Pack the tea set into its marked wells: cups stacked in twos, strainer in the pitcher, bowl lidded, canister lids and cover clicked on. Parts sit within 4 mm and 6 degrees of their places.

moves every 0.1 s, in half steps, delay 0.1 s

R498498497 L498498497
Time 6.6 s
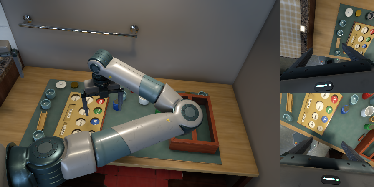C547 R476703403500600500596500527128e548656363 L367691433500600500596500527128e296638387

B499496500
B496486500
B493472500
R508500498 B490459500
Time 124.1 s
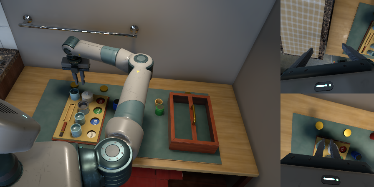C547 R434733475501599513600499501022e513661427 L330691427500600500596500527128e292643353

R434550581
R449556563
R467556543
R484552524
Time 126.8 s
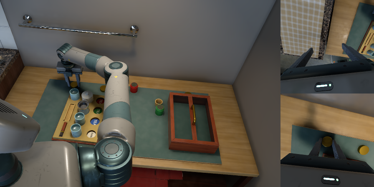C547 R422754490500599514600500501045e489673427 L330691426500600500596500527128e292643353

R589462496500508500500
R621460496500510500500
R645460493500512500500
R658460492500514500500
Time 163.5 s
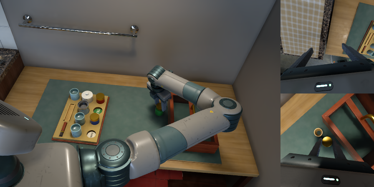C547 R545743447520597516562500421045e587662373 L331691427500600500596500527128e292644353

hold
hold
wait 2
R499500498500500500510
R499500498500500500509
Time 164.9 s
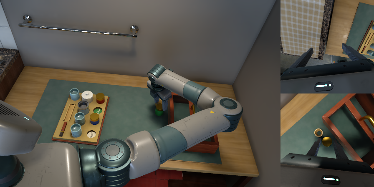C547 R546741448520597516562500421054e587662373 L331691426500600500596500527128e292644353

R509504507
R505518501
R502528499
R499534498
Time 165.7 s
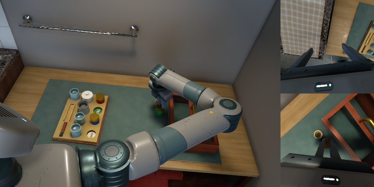C547 R547742449521596517562500421020e587663373 L330691426500600500596500527128e292644353

R501530497498500501500
hold
R501528497
R501514497
R501498497
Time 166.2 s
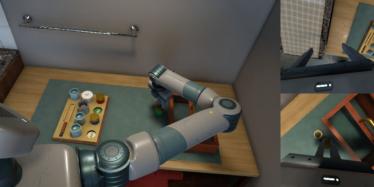C547 R547742449521596516561500421020e587663373 L330691426500600500596500527128e292644354

R499490498
R499486498500500500538
R499484498
R497486495
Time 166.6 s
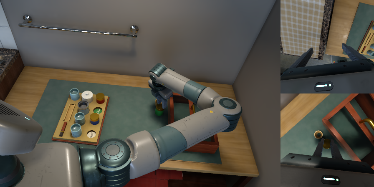C547 R547741449521597516562499421044e587663373 L331691427500600500596500527128e292644353

R491496489
R484510484
R485524486
R489530490
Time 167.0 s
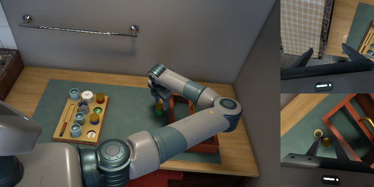C547 R546741448521596516562500421058e587662373 L330691426500600500596500527128e292644353

R494524494
R496512498501500502460
R498504497501500502460
R499500498500500500460
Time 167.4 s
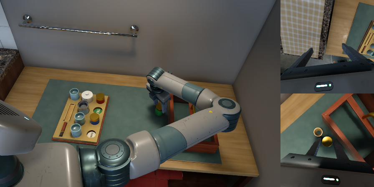C547 R545745447521597516562500421045e586663373 L331691427500600500596500527128e292644353

R499498498500500500490
R499498498500500500490
R499498498500500500490
hold
R499490498
R496482498
R476472495e493490516
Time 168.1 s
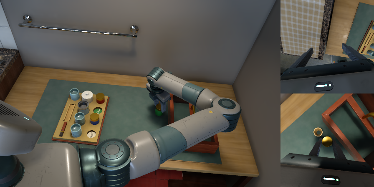C547 R545745447521597516562500421045e586663373 L331691426500600500596500527128e292644353

R452466494
R414464493
R387464490
R361468489
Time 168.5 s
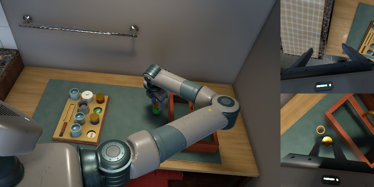C547 R539741447521597516561500421045e585662376 L331691426500600500596500527128e292644353

R351470488
R344474488
R341476487e404500605
R341478487e393498605
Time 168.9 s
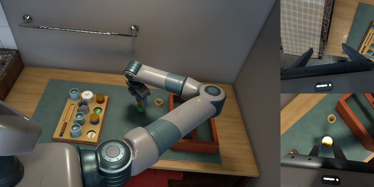C547 R517736445521596516562500421045e575663390 L331691427500600500596500527128e292644353

R341480487e388496601
R341484487e380498596
R343488486
R348490488
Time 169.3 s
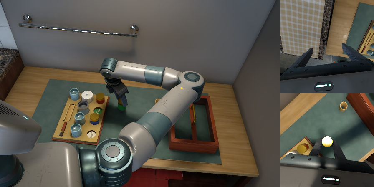C547 R491733444521596516561500421045e558662407 L330691426500600500596500527128e292644353

R360492488
R386496488
R416502492
R450510495
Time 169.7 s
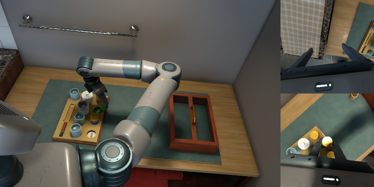C547 R468732442521596516561499421045e538663419 L330691427500600500596500527128e292644353

R476516495
R493520497
R499522498
R501520497
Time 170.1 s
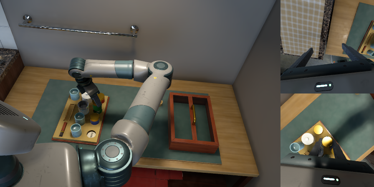C547 R462735442521597516561500421045e532665421 L330691426500600500596500527128e292644353

R501514497
R501508497
hold
hold
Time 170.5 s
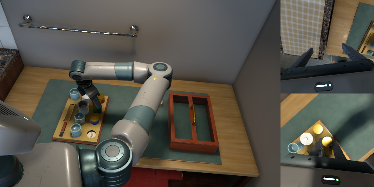C547 R462738442521597516562500421045e532666421 L330691426500600500596500527128e292644353

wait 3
R502500499
R503500498
hold
hold
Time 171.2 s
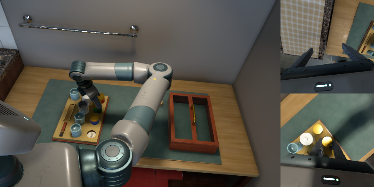C547 R462738442521597516562500421045e532667421 L330691426500600500596500527128e292644353

R502498499
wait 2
R502500499
R502504499
R502514496
R502522496
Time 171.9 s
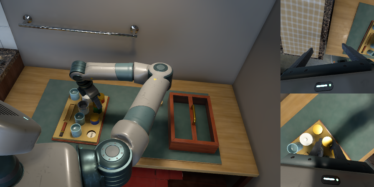C547 R462738442521597516562500421045e533667421 L330691426500600500596500527128e292644353

R501526497
R502522499
R500514500
hold
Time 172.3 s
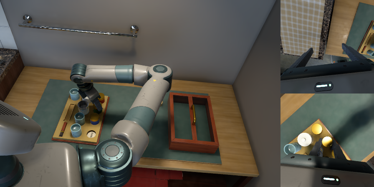C547 R463742442521597516562500421045e533669420 L330691426500600500596500527128e292644353

R501502497
hold
hold
hold
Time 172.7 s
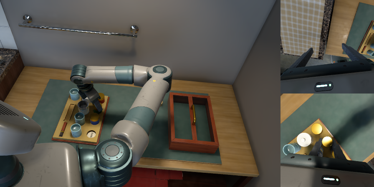C547 R463743442521597516562500421045e533669420 L330691426500600500596500527128e292644353

R501500497500500500510
hold
hold
hold
